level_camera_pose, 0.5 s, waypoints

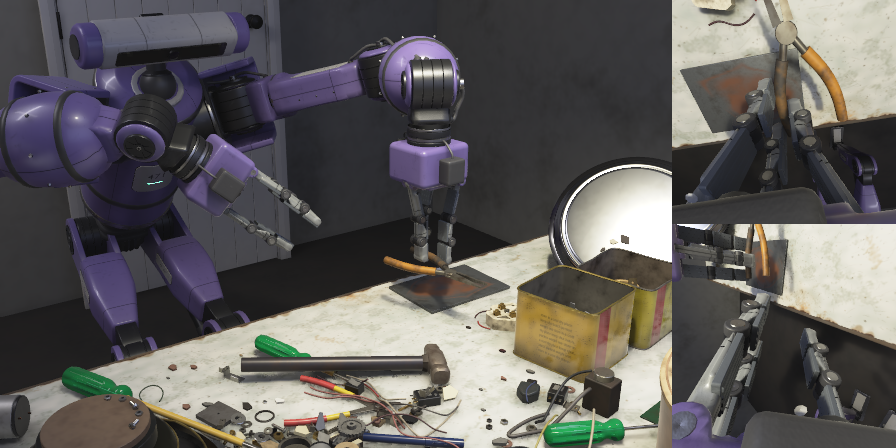R -75 362 1004, 71 65 28, -60 76 -26, 40. L 129 419 1046, 0 100 0, -82 0 -57, 9. Camera 505, -1 34 94, 100 2 0
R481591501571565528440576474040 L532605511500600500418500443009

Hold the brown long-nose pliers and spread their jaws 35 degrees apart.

R525602525581550530453586483040 L551606532500600500400500496000
